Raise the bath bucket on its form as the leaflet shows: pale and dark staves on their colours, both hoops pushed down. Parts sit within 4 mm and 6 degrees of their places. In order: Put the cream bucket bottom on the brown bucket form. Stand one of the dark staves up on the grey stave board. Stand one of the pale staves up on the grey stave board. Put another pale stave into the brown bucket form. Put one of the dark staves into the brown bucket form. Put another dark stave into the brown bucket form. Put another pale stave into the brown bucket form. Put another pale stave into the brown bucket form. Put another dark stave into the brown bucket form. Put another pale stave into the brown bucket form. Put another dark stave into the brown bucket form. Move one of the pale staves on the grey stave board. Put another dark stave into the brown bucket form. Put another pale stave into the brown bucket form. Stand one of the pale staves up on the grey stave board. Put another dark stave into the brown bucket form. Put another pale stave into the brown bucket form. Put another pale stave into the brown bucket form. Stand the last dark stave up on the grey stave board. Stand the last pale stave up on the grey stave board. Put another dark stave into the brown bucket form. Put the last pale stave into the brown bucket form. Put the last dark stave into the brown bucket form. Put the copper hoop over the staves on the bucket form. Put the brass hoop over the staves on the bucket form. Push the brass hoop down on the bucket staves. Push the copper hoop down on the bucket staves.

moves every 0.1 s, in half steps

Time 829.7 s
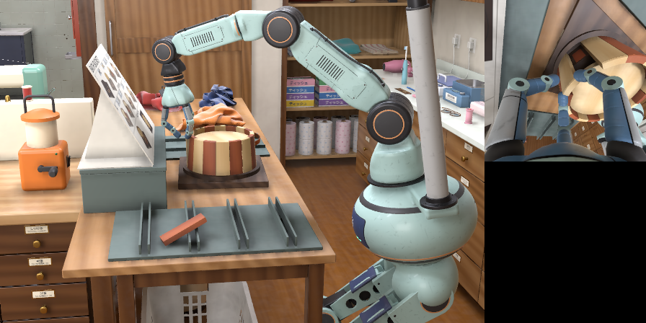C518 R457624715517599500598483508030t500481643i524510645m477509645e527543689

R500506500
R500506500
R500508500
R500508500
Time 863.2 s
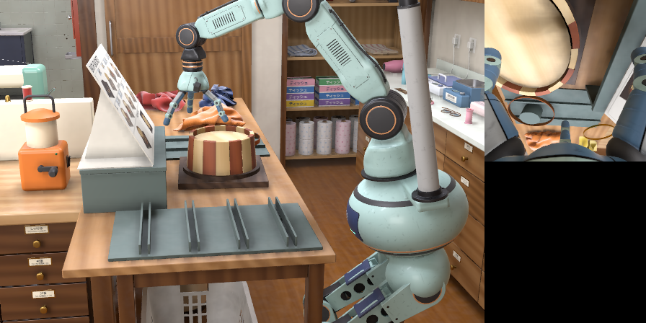C518 R463616724501600498405502531142t500400635i591552633m409552633e541527697

hold
Rt500494494
Ri500500499m499500499
Rt500500499
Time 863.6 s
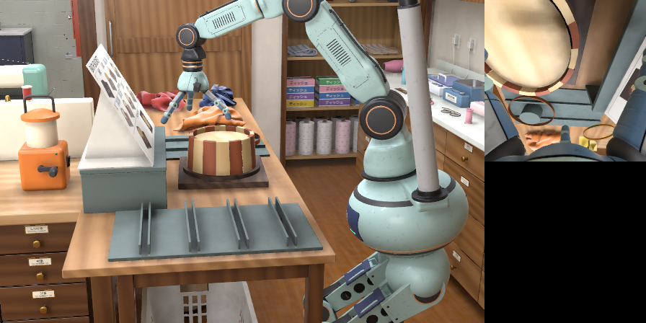C518 R463616724501600498405502531142t500391628i596555629m405555629e541527697

R505496513500502500500t500512509i489494508m511493508
R512490538500506500500t500512510i488493509
R523482567500514500500t500512509i489494508m511494508
R532478592502520500500t500511508i492495506m509495507
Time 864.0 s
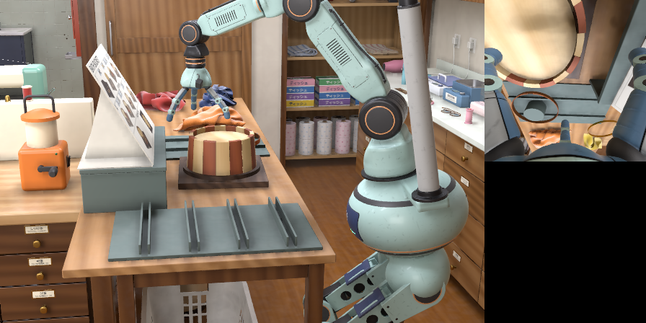C518 R466614732501600498407502536142t500403637i584549637m415549636e542526700

R537480607502522500500t500510507i494497504m510495507
R539488615502524500500t500504503i495497504m505497504
R539496615502524500500t500502501i496498503m504497503
R539500617502524500500t500502501i496498503
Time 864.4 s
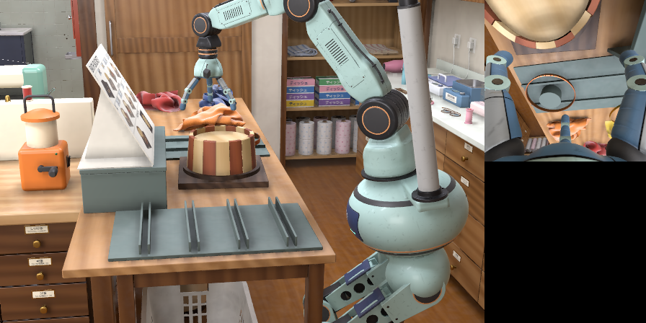C518 R474611756501600498414501552142t500411642i578545642m423545642e544528708

R539506615502524500500t500504502i493496504m508496504
R538516611502524500500t500501501i498499501m501500501
R534540599502524500500t500505502i490494504m510495504
R529570584502524500500t500499500i502501499m498501499
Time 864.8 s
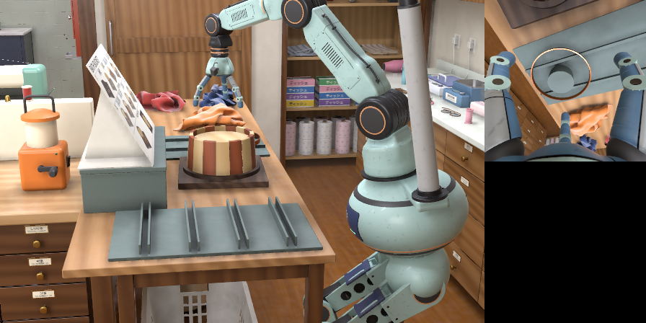C518 R483615779501600499425501566142t500414644i573542645m427542645e543534721

R525590575502522502500
R524596571502522502500i505503498
R519580553502518500500
R510558531502512500500
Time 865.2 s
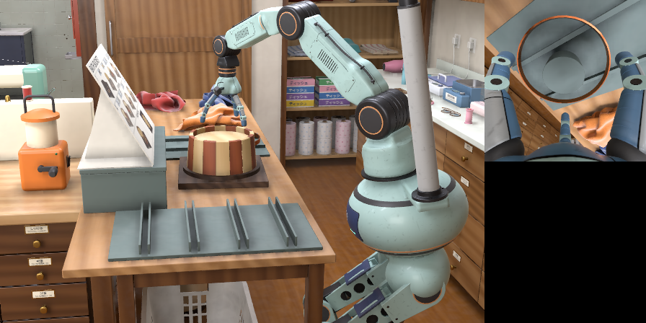C518 R488634794500600499437501577142t500413644i575543644m426543644e540543731

R505536515
R501520504
R500510500
hold
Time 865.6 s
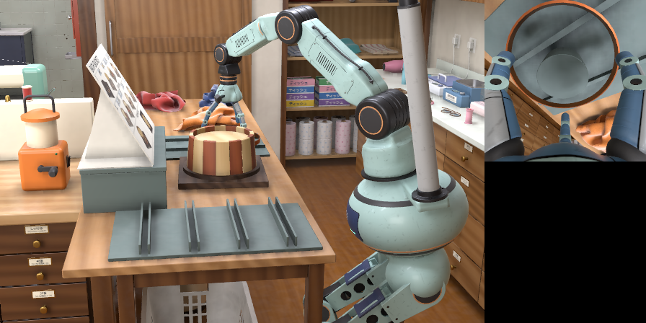C518 R488639796500600500438501579142t500413644i575544644m425543644e540545733

hold
hold
R500510498
R502520498
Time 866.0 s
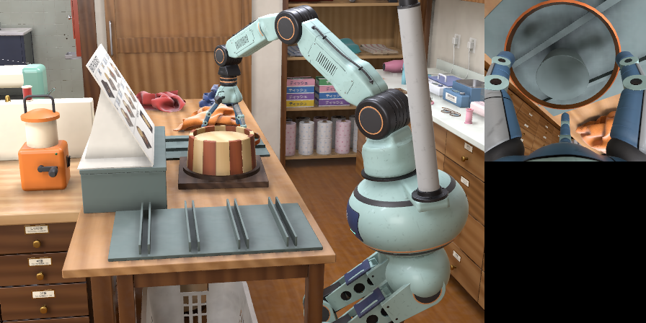C518 R488641796500600500438500579142t500413644i575544644m425543644e540546733

R504528497
R503534495
R501532496
R500524498
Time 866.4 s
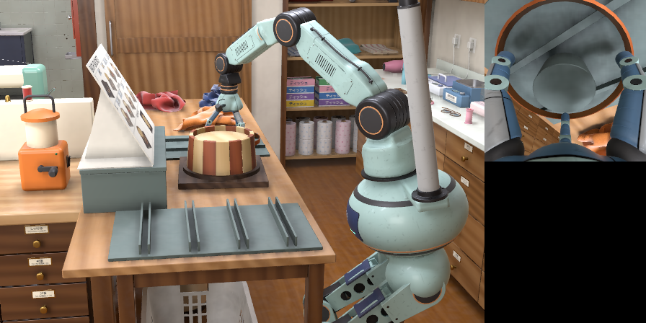C518 R489648795500600500438500579142t500413644i575544644m425543644e538548734

R500518500
R502516500
R500512500
R500508500t500497498i503502498m496502498
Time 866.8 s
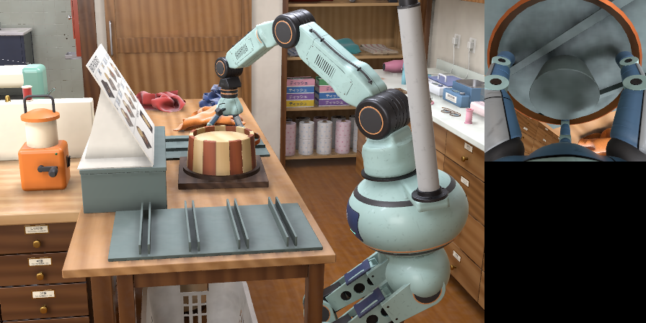C518 R489650795500600500438500579142t500413644i575544644m425543644e538549735

R500504500t500489492i510506492m489506492
Rt500489492
hold
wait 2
Ri504502497m498502498
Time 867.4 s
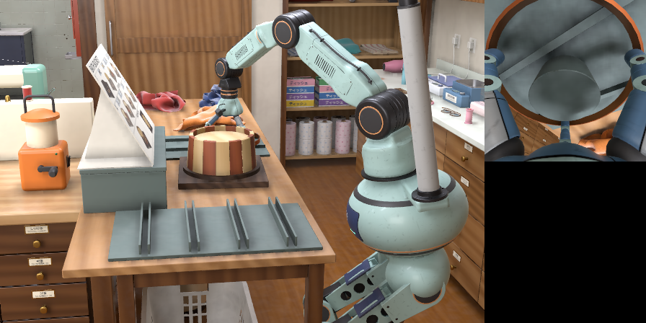C518 R489651795500600500438501579142t500403637i583547637m417548637e538549735

Rt500497498
Ri505503496m497502497
Rt500496498i505503496
Rm496502497
Ri506504496m496503497
Rt500496497i506504495m495503496
Rt500494496i508506494m493504495
Rt500493495i509506493m493504494
Rm492505494
R500498500t500492494i510507491m491505493
R500494500t500491494i511507491
R500484500i511508491m490506493
R500474500t500490493i512508490m490506492
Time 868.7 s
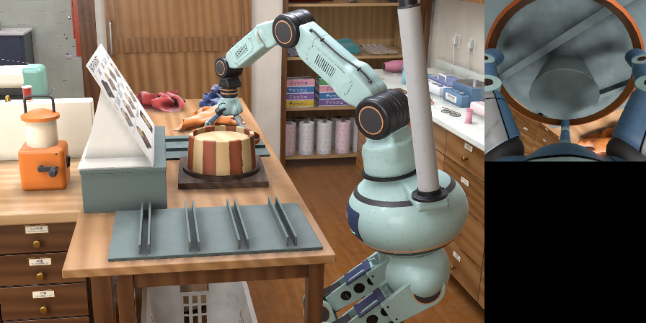C518 R489649795500600500438501579142t500403636i583547637m417548637e538548734

R500460500m489506492
R502446498t500489493i513509489m488507491
R500434488500494502500t500488492i514510488m488507490
R499428476500486502500i515510487m487508489
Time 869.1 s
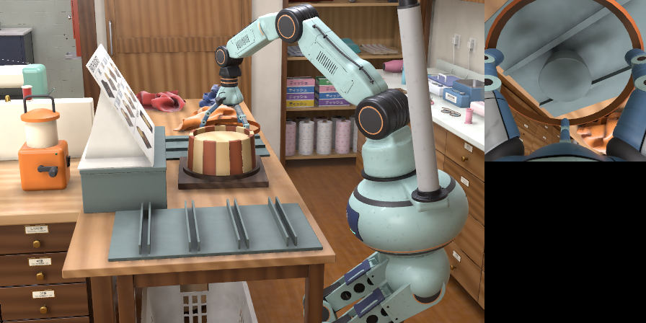C518 R489639794500600500437500578142t500403636i583547637m417548637e540543731

R499420462500480502500t500488491
R498412449498474502500t500487491i516511486m486509488
R497412445498472502500t500487490i517511485
R496412446498472502500t500486490i517512484m485509487
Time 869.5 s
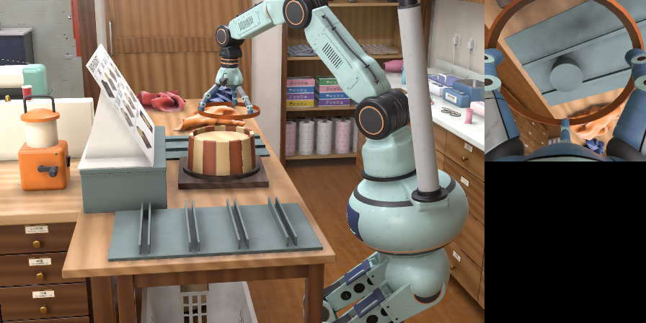C518 R488621784497600500424498565142t500403636i583547637m417548637e545532722

R497420442496472503500i518512484
R498432435496472503500t500485490i518513483m484510486
R494458420497470505500t500485489i519513482m483510485
R493480403497470505500i519513481m483511484
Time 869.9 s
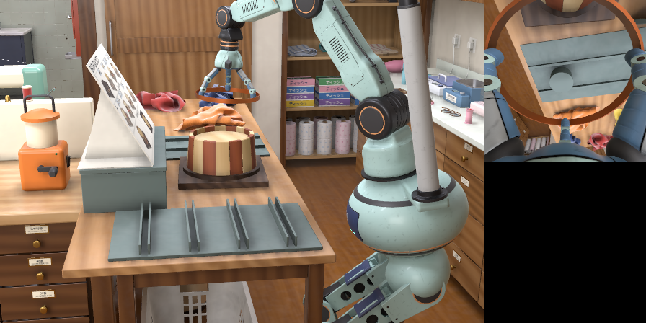C518 R487607770495600497412496547142t500403636i583547639m417548637e551524711

R494494395496470503500i520514479m482511484
R493498393496470501500i521514476m481510483
R493500393494470503500i521514474
R494502395494472503500i522514472m480510482
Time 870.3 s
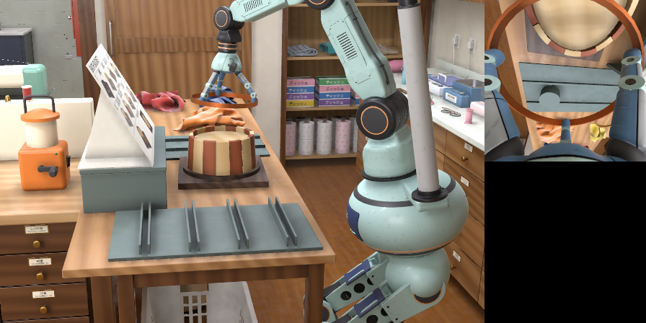C518 R486606746493600494404495526142t500404637i582548641m417549637e556518700

R494508397496472503500i521514472m479510481
R493514400496472503500i519512474m479510480
R494520405494472501500i517510476m478510476
R494522416494476501500t500482488i514508477m478511474
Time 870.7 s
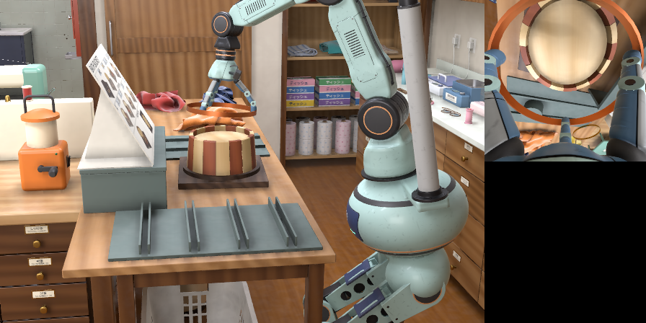C518 R484609724493599490400494505142t500405637i581549641m417549640e560515693

R495522444496484501500i515507478m478511473
R499520474498492500500i515507477m480511473
R500516492i516507477m483510475
R500512498i516507476m486509477
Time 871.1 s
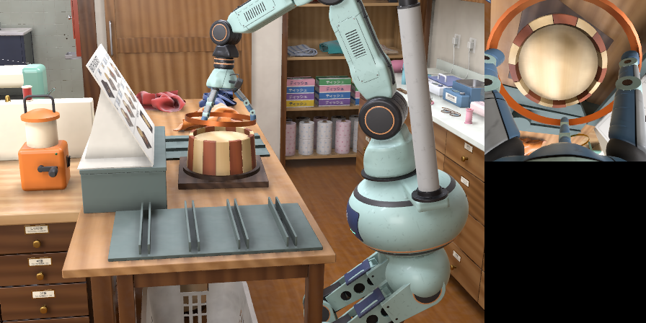C518 R484614716494599488400493497142t500404637i580548642m416547640e560515691

Ri516507477m488508479
R500500502t500485489i516507477m488509479
Ri516507477m487509478
Ri515508477m487509478
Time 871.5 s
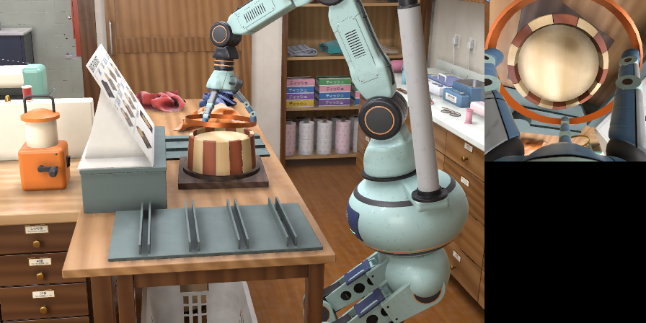C518 R484614717494599488400493498142t500403636i582547642m418547641e560515691

Ri515508477m486509477
Ri515508477m486509477
Ri514508477m486509477
Ri514508477m486509477
Ri514508477m486509477
Ri514508477m486509477
Rt500486490i514508478m486509478
Ri514508478m486509478
Ri514509477m486509477
Ri514509477m486509477
Ri514508477m486509478
Ri514508477m486508478
Ri514508478m486508478
Ri514508477m486508478
Ri514508477m487509478
Ri514508477m487509478
Ri514508477m487509478
Ri514508478m486508478
Ri514508478m486508478
Ri514508478m486508478
Ri514509478m486508478
Ri514509478m486509478
Ri514508478m487509478
Ri514508477m487509478
Ri514508478m487508478
Ri514508478m486508478
Ri514508478m486508478
Ri514508478m486508478
Ri514508478m487508478
Ri514508478m487509478
Ri514508478m487509478
Ri514508478m486508478
R500500500i514508477m486508477
R500502500i514508477m486508477
R500506500i514508477m486508477
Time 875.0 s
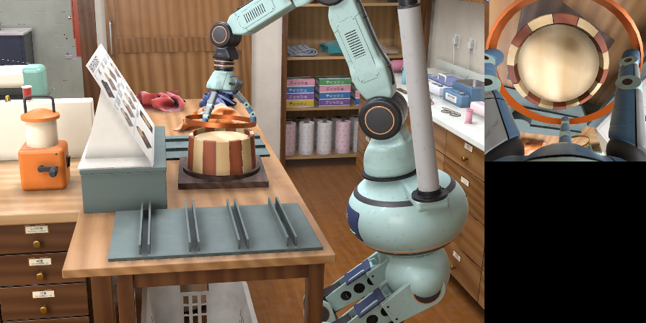C518 R484615717494599488400493498142t500403636i582547642m418548641e560515691

R500508500i514508477m486508477
R500508500t500485489i514508477m487508477
R500508500i514508477m487508477
R500510500i514508477m487508477
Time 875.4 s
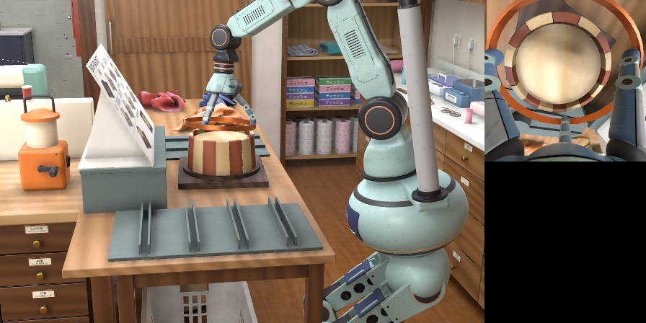C518 R484617717494599488400493498142t500404636i582547642m418548641e559516692

R502510500i514508477m486508477
R502508500i514508477m486508477
R500506500i514508477m486508477
R500506500i514508478m487508478
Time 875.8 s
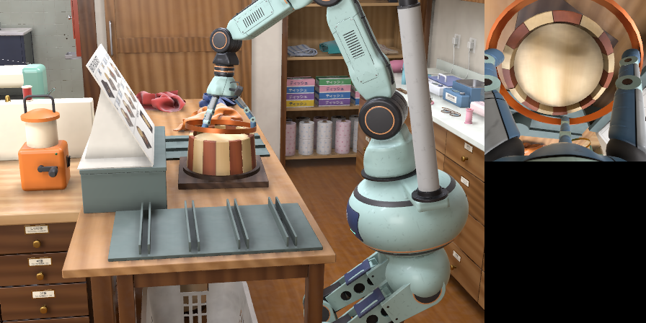C518 R484619717494599488400493498142t500404636i582547642m418548641e558516692

R500506500i514508478m487508478
R500504500i514508478m487508478
R500502500i514509478m486508478
Ri514509478m486508478
Ri514508478m487509478
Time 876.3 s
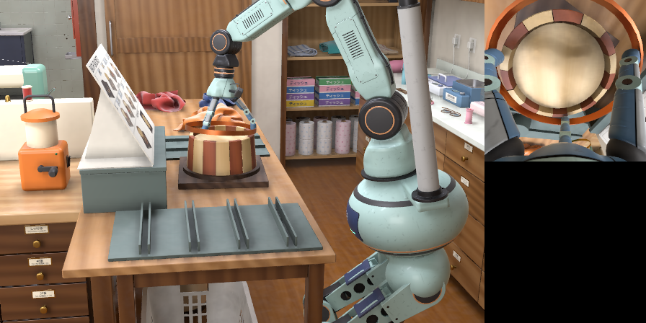C518 R484620717494599488400493498142t500404636i582547642m418548641e557516692

Ri514508478m487509478
Ri514508478m487509478
Ri514508478m487508478
Ri514508478m487508478
Rt500500502i496498499m505498499
Rt500507507i492496503m508495503
R500498500t500510508i491495504m509495504
R500492500t500506503i493496504m506496503
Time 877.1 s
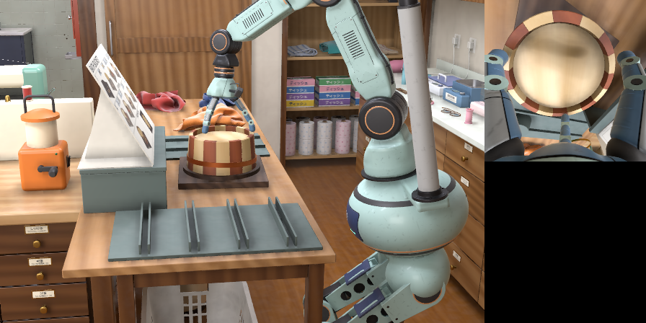C518 R484620717493599488400493498142t500409642i576544644m424544643e558516692

R500484500t500510503i480489507m519489507
R500476500t500504502i499499501m502499501
R500472500t500502502
R502476500t500501502
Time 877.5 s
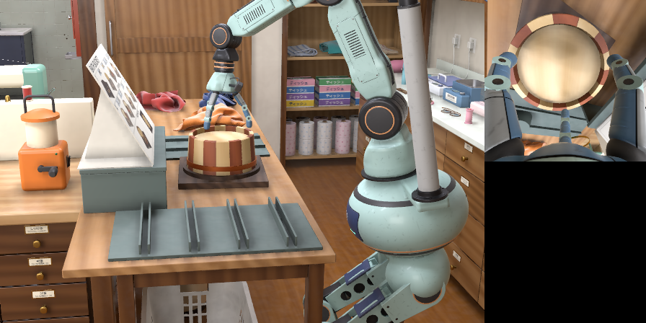C518 R484615717493599488400493498142t500415645i569540647m431540647e559515692

R500484500t500501501
Ri501501499
R500498500
hold
hold
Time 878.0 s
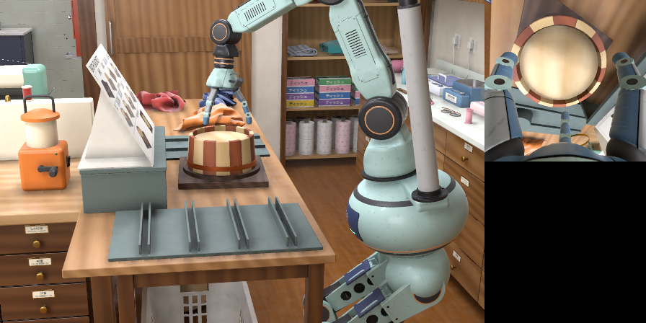C518 R484613717493599488400493498142t500416646i572542646m428541646e560515691

R490502478504500497500t500506501i496498501m504498501
R475506454509500494500
R461508426517500491500i496498501
R451510408520500490500t500505502i492495503m508495503
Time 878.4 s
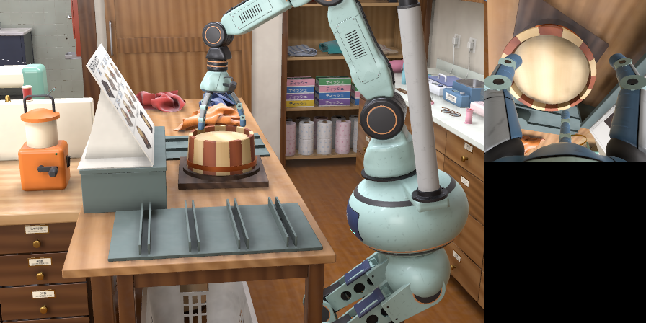C518 R479614708498600495400498497142t500422647i569540647m432540646e557516689

R448512402522500490500t500499500i499500500m501499500
R452512410520500490500t500504501i493496502m508496502
R467514437513500493500t500510502i488493503m513493503
R483518467506500497500t500499499i503501499m497502499
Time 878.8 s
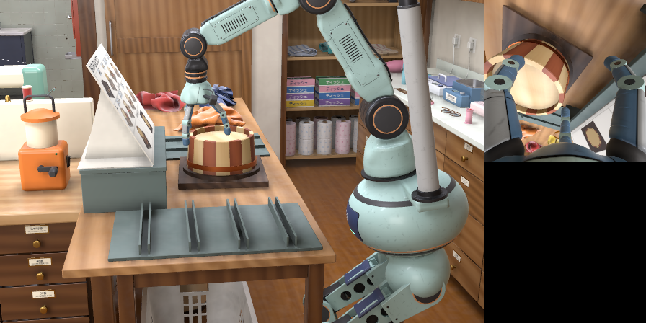C518 R470617690505599510400506497126t500427648i561535649m440535649e547521683

R493516487
R497512494
hold
R500502500500500500500
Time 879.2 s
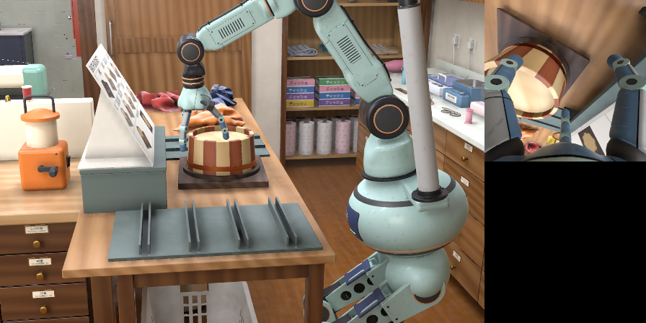C518 R469619688506599510400506497139t500422647i567538647m433539647e545523682

R500500502
hold
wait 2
R500506502
R501514504
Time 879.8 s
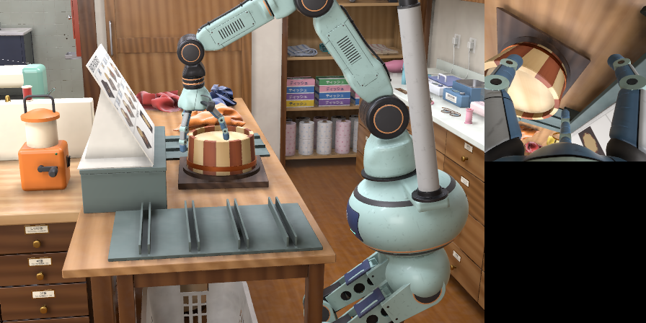C518 R469620688506599511400506497139t500422647i567539647m433539647e545523683

R503524506
R503532506
R501536506
R501540504
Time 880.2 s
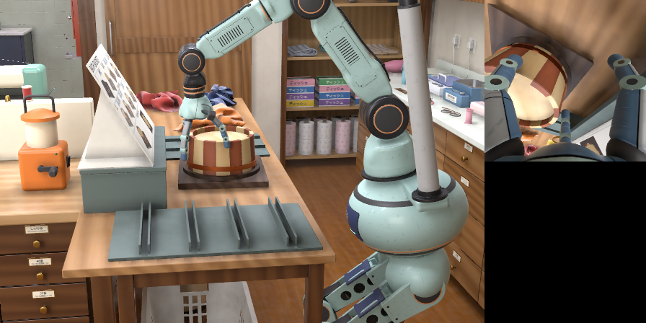C518 R469627690506599511400506497139t500422647i567539647m433539647e543524683

R500542500
R500542500
R500538500
R500534500
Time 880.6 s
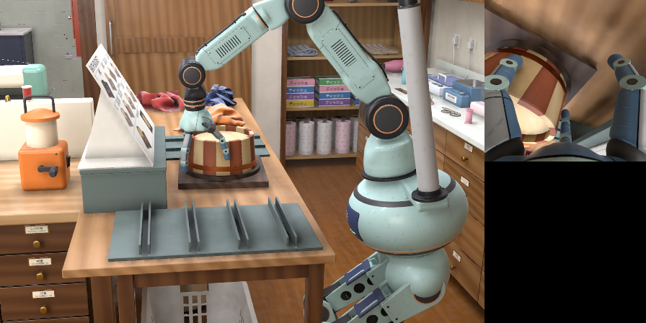C518 R469636690506599511400506497139t500422647i567539647m433539647e539526683

R500524500
R500512502
hold
hold
R500502500
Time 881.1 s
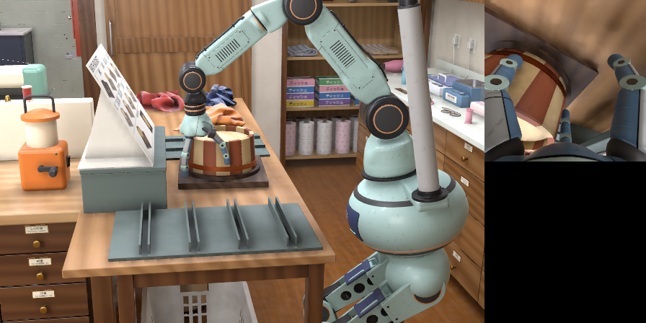C518 R469638690506599511400506497140t500422647i567539647m433539647e538528683

hold
hold
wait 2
R500504502
R500508502
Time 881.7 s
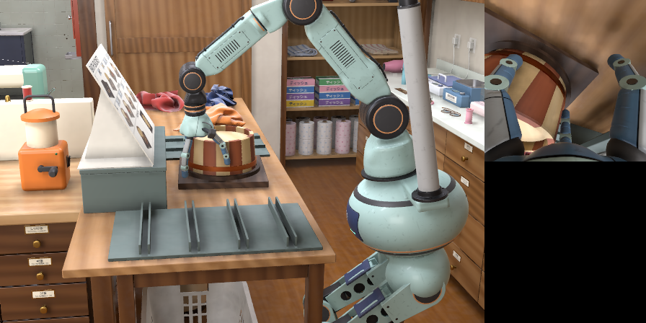C518 R469639690506599511400506497140t500422647i567539647m433539647e538528683

R500508502
R500508502m499499500
R500506502
R500506500
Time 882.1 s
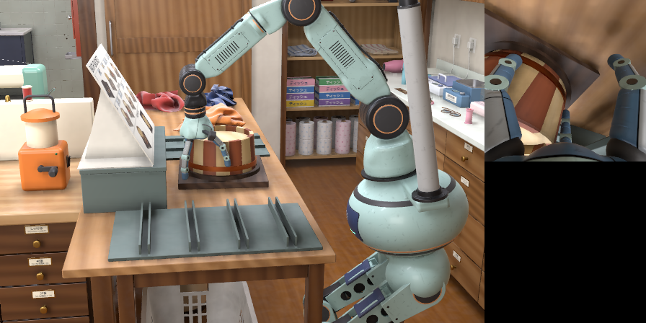C518 R469640690506599511400506498141t500421646i567539647m433540647e537528683

R500506500
Rm499498500
hold
Rt500502501
Rm500498500
hold
R500502502m500497500
hold
R500498500
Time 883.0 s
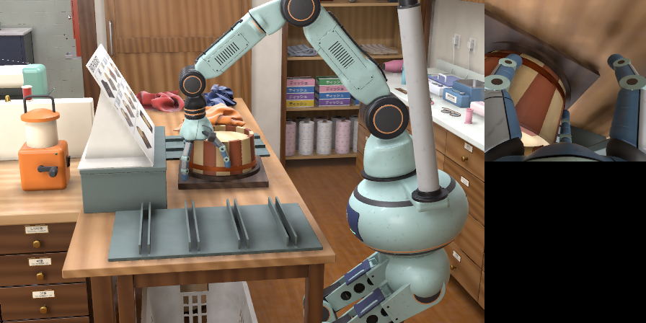C518 R469641690506599511400507498141t500421647i567539647m432540646e537529683

R500492498
R499476496t500502500
R497454494
R497436494
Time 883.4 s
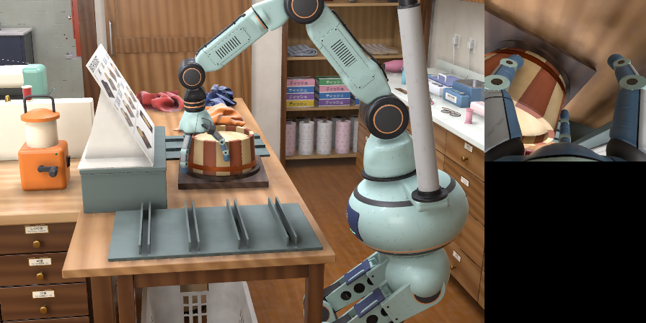C518 R469634689506599511400506497139t500424647i567539647m432537646e539527683

R499426494t500499500m500501500
R499420494
R499416496
R500426498
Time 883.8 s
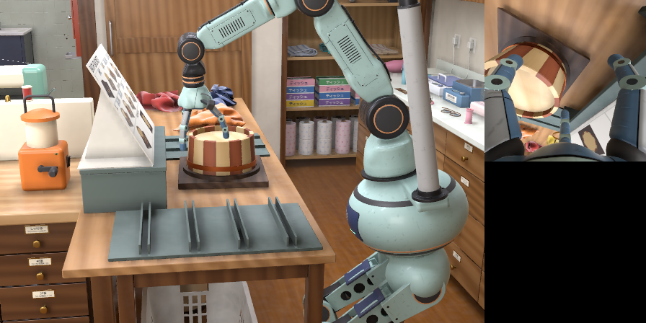C518 R469617688506599511400506497140t500422647i567539647m432538646e545522683

R500442498
R500462500
R500484500
hold
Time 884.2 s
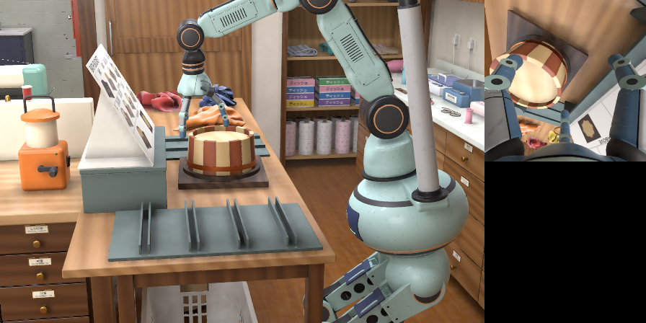C518 R469610688506599510400506497140t500422647i567539647m432538646e548521683

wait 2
B500499500
B501497500
B501495500
B501493500
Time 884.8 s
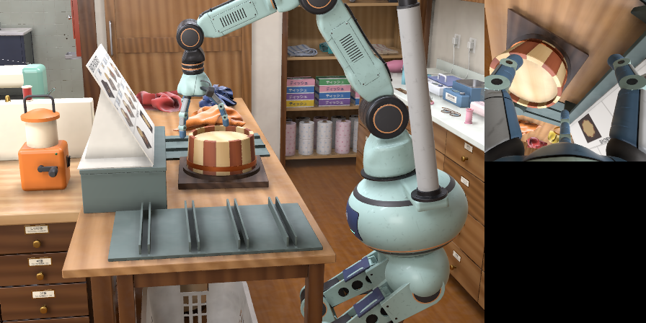C518 R468610689506599511400506497140t500422647i567539647m432538646e548521684

B501491500
B502488500
B503486500
B503484500
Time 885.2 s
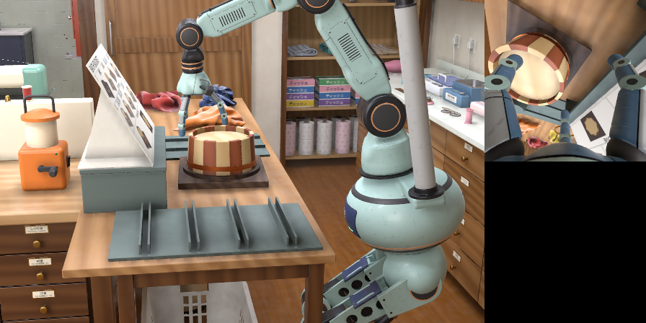C518 R468610694506599511400506497140t500422647i567539647m432538646e547521688

B503483500
B503481500
B504479500
B504477500
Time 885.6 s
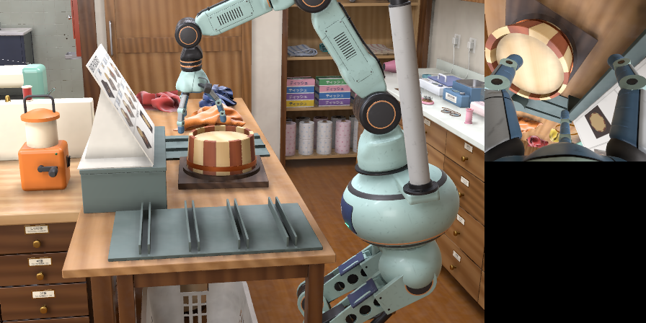C518 R466610702506599511400506497140t500422647i567539647m432538646e545521696

B504475500
B504474500
B505473500
B505471500
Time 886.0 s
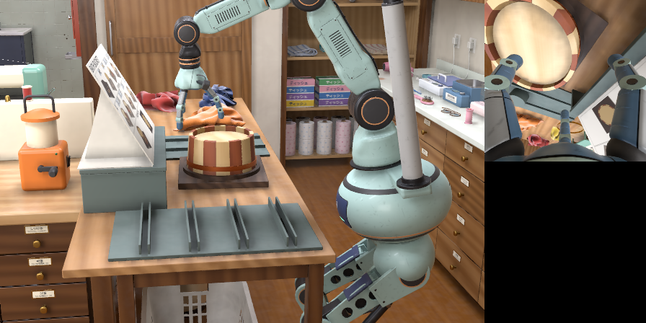C518 R464610713506599511400506497140t500422647i567539647m432538646e543521708

B505469500
B506468500
B506466500
B506466500
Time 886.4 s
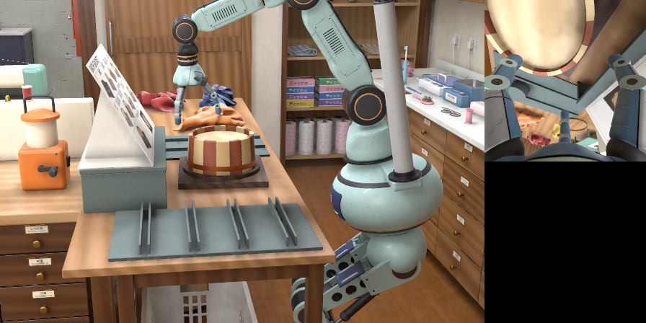C518 R461610727506599511400506497140t500422647i567539647m432538646e541521722

B506465500
B506464499
B507462499
B507461500
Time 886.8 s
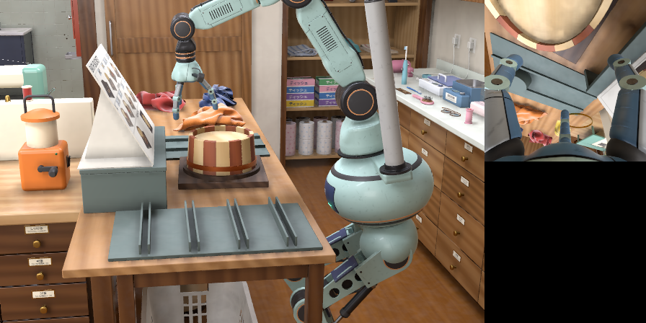C518 R459610743506599511400506497140t500422647i567539647m432538646e538521737

B507461500
B507461500
B507460500
B507459500
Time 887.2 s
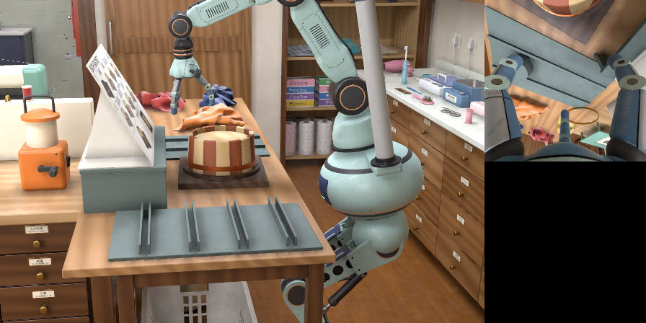C518 R456610760506599511400506497140t500422647i567539647m432538646e535521755

B507459500
B507459500
R500500500 B507460500
B507460500
